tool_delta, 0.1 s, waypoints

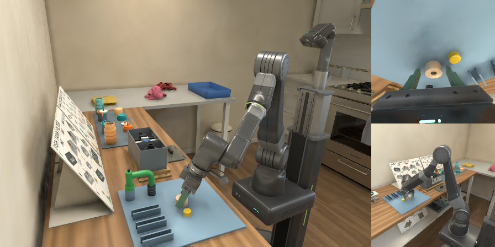R 2 543 757, -39 91 9, -23 0 -97, 66. Base. Camera 573, 1 34 94, 100 -3 0

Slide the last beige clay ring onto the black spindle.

R500501499500501500464 B500499500
